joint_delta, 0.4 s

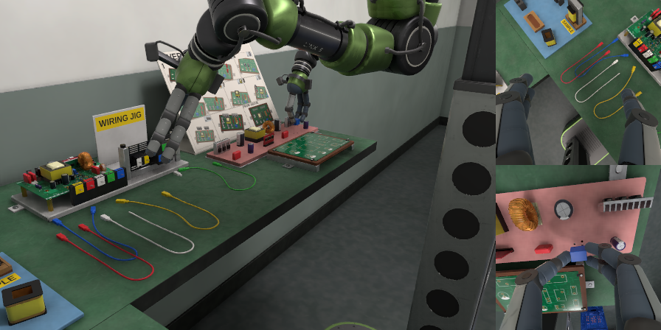R joints 13 2 86 39 -97 78, 459 -239 64, 0 0 -100, 0 -100 0, 19, tips 0 -18 145, 12 18 146, -12 18 146. L joints 70 -21 127 45 -95 64, 282 488 214, 30 40 -87, 73 -68 -6, 126, tips 0 75 145, 12 -74 147, -12 -74 147. Torso joints 837. Base. Camera -206 908 418, 56 -74 -37, -80 -60 1

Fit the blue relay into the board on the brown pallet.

R499471543492479419485t500507498i500494498m500494498 L501500500500499499500 B500500500
